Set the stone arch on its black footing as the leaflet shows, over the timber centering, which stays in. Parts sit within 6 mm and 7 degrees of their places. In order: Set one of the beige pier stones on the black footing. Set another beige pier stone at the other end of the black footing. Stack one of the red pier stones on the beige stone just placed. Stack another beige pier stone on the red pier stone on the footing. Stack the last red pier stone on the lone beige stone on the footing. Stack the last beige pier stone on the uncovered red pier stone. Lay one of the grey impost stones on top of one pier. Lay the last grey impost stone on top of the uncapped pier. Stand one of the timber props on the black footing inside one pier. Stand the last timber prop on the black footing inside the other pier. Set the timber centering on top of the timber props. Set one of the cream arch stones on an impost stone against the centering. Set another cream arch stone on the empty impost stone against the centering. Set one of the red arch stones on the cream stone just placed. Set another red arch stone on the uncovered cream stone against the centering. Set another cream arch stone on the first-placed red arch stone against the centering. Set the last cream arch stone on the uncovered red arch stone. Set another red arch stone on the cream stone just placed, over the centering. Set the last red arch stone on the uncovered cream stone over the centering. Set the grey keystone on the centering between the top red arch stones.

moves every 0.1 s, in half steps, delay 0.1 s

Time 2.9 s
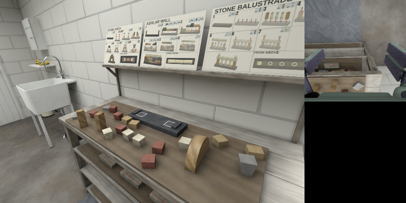C522 R293571415500600500425500566120e237544353

hold
B502499500
B508496501
B517492501
B526487501
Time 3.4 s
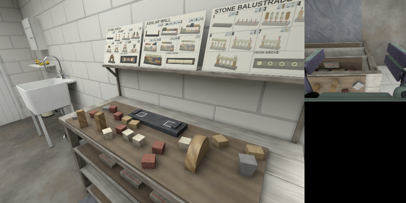C522 R294571416500600500424500566120e238544353

B533483502
B540480503
B545477503
B552474503
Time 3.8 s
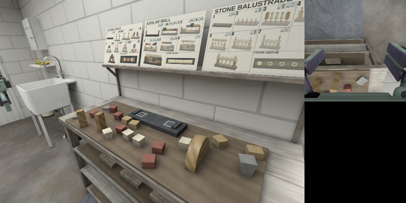C522 R310571423500600500424500565120e252544359

B555473503
B559471503
B560470504
B561469504
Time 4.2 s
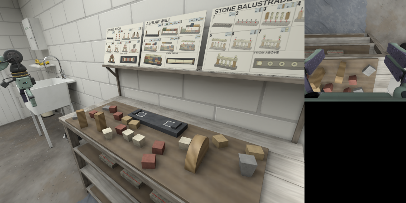C522 R334571434500600500423500564120e276544369

B560470504
B558471503
B555473503
B552474503
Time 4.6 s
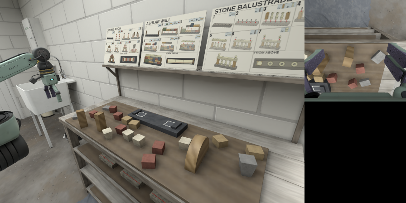C522 R359571446500600500423500564120e303544380

B546477503
B540480502
B534483502
B526487502
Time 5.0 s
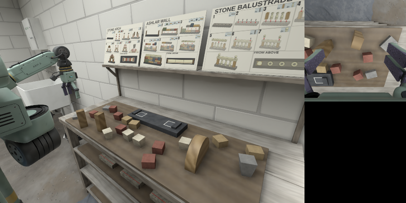C522 R378571455500600500422500563120e323544389

B518491501
B510495501
hold
hold
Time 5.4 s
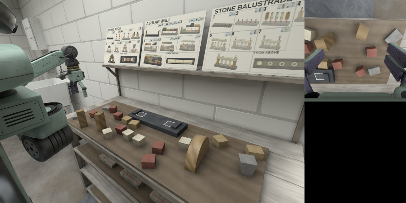C522 R385571458500600500422500563120e332544393

hold
hold
hold
hold
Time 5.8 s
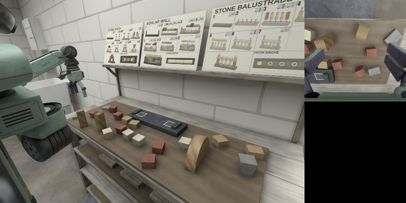C522 R384571458500600500422500563120e332544393

R514498498500498500460e506482496
R532498496500496500460e512474502
R560500494500494500460e518478516
R584506492500490500460e528480532
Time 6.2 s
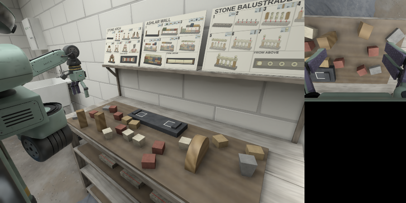C522 R389571457500600500421500561110e333541393

R598516488500488500460
R606524488500488500466e536498552
R606532488500488498500e540500554
R600538490500488498500e542500552
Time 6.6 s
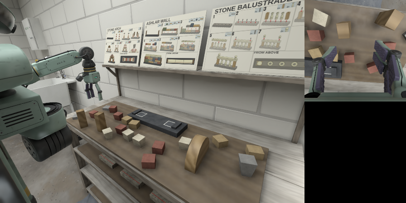C522 R412575455499600500416499554074e340538402

R598544490500488498500e544522564
R600550488500488498500e548528566
R596556490500488498500e552514554
R592560490502488500500
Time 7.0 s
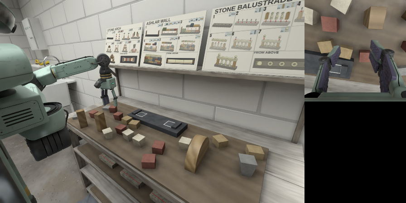C522 R434585452500600500411500545063e351541415

R586562490502488500500
R584564492500488498500
R578568492500488498500
R568564492500488498500e548514532
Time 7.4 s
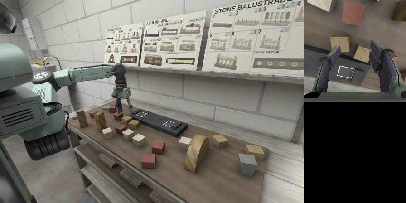C522 R453600450499600500407499537063e364543426

R548546496502492498500
R528528498502496498500
R512514500500498498500
R502504500
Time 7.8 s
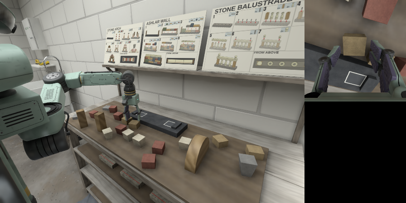C522 R462608449500600500405500532063e373545432

hold
hold
R500510500
R500520500500502500500
R500528502500504500500
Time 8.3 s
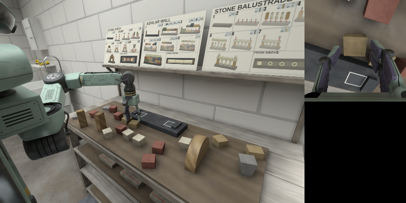C522 R462609449500600500405500532063e373546432

R502530502502506500500
R502522500
R500514498500502500500
hold
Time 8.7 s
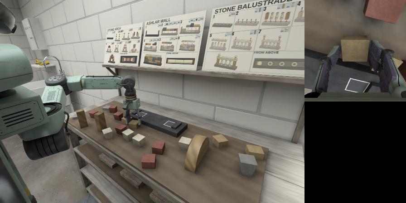C522 R463616449500600501406500535063e374549433

hold
R500500502500500500484
hold
R500500500
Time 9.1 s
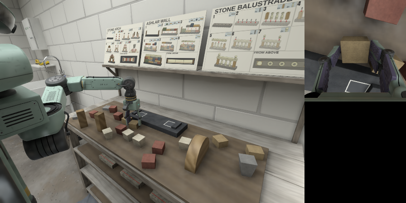C522 R462616449500600500406500535063e373550433

hold
hold
hold
hold
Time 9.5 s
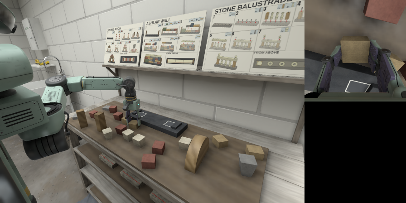C522 R462616449500600500406500535055e374550433

R500490500
R500476500e498482494
R498454502500504500500
R496434506500510500500
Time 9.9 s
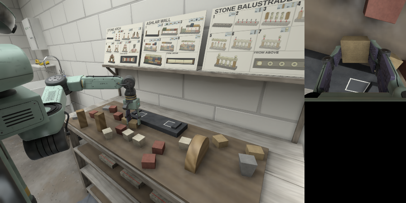C522 R462614449500600500406500535055e374548433

R494426528500518500500
R498430554500522500500e514484500
R516460576500524500500e538496514
R536492588500524500500e560510526
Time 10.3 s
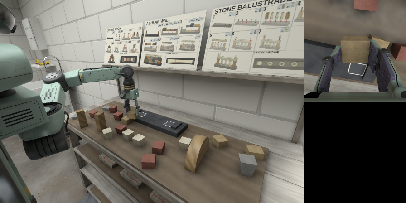C522 R461601453500600500410500544055e374544432

R544514582502522500500e564520528
R540520568504518500500e554522522
R528516546502514500500e540516514
R518510526502508500500
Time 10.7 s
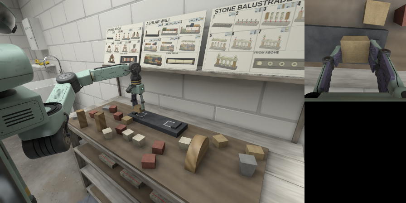C522 R470600472500600499420500560055e388548437

R510506512
hold
hold
hold
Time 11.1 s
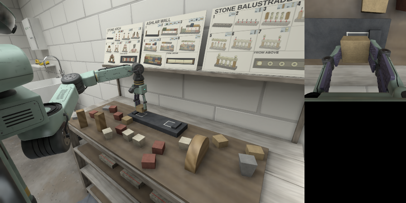C522 R473602476500600500422500563055e391549438

R498504500
R496512502
R496518502
R496518502
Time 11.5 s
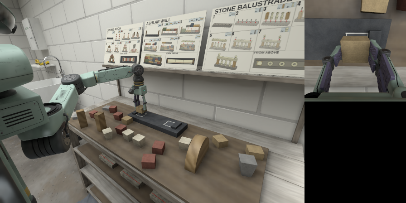C522 R472604476500600500422500563055e391550438

R496516502
R496514502
R498512502
R498508502
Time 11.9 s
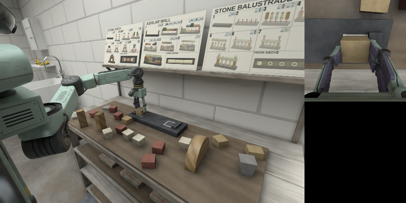C522 R471608477500600500422500563055e390552439

R500504502
R500502500500502500513
hold
R500500500
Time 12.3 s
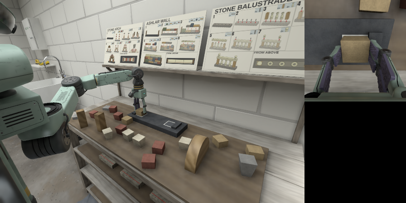C522 R471609477500600500423500564059e389553439

hold
R500500500
R500490500
R502478498500500500509e500484496
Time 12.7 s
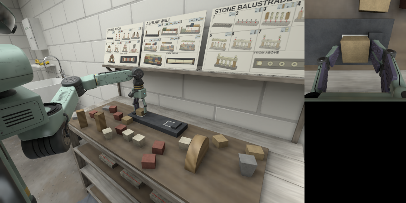C522 R471609477500600500423500564068e390553439

R512464490500502500500e510476496
R526458478500506500500e520478498
R552472460500510500500e534486502
R576490444500514500500e554492506
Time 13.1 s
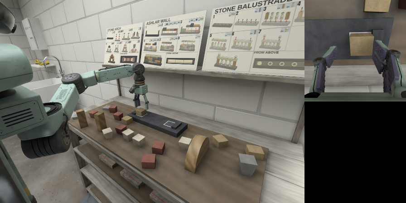C522 R475601474500600500425500566077e392549438

R588500434500518500500e562496506
R590502432500518500500e566498504
R586504434500518500500e568500502
R586506434500518500500e572500498
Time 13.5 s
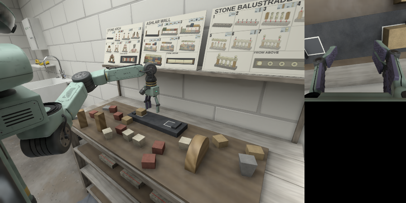C522 R494601459500600500434500575077e405548439

R588506434500516498500e574504496
R588506436498516498500e576506492
R588508434498518500500e580506488
R586510434500518500500e582508484
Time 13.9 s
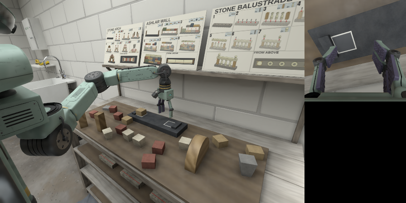C522 R514602444500600500445500583077e422549438

R588510432500518498500e586506478
R586510436500516498500
R588508434500518498500
R586510434500518498500
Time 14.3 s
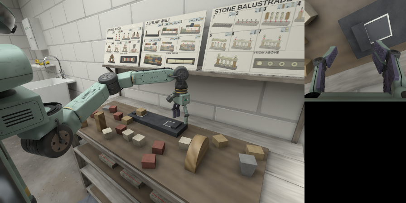C522 R533604429500600499457500590077e441550433

R586510434502516498500e586506454
R588510432502518500500e586508444
R586508434500518498500e584510440
R586510436500516498500e582514432
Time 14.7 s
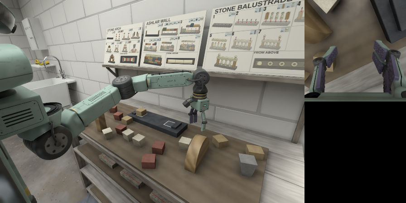C522 R550606416499600500468500595077e461553422

R584510438500516498500e580514424
R574510444500514498500
R554506462502510498500
R534504476502508498500
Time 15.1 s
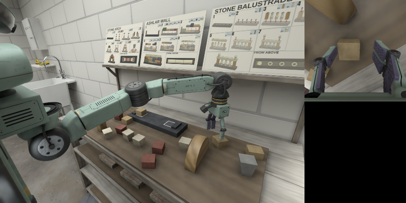C522 R569609401499600499480501598077e478556405

R516502492
R504500498
hold
hold
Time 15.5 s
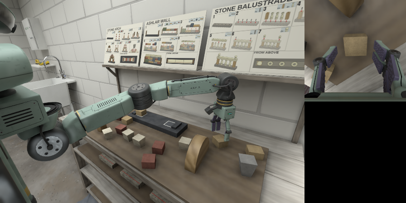C522 R572609399500600500483500599077e482558399

R500510502500498500500
R500520502500498500492
R502530502500496500500
R502532502500496500487
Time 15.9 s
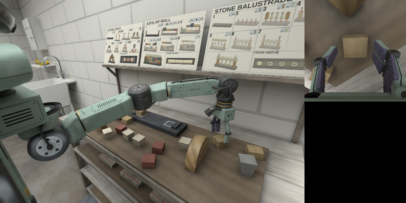C522 R572612399500600500482500598075e482559400

R500524502
R500516502500498500500
hold
R500502500
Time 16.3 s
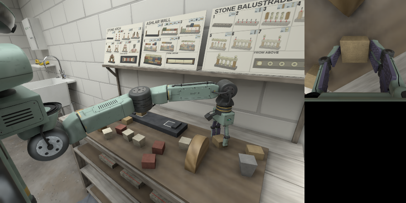C522 R572617399500600500480500598063e482562401

R500500500500500500484
hold
hold
hold
